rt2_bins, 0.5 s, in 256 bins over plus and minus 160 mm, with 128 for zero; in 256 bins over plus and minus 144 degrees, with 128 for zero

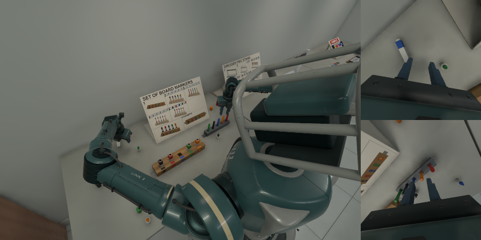R 462 -305 126, 0 0 -100, -48 -88 0, 30. L 634 289 84, 25 -12 -96, -75 -66 -12, 42. Base. Camera -17 331 811, 59 -38 -71, -54 -84 0

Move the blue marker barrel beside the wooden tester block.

0 128 128 128 128 128 128 185 172 152 108 113 121 156 157 128 128 128
